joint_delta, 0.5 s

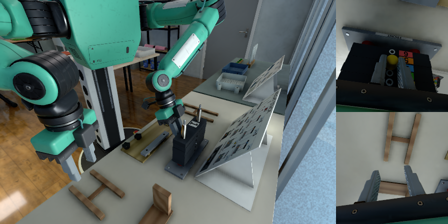R joints 103 59 -115 104 -87 75 -166, 564 -351 163, 0 0 -100, -50 87 0, 43. L joints 97 4 -124 97 -115 65 -65, 586 -32 76, 44 9 -89, -18 98 0, 19. Torso joints 570. Base. Camera 875 -399 462, -59 61 -53, 72 70 1

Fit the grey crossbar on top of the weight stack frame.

R502502500503500502501500 L507494492508490501519524 T499 B500500500
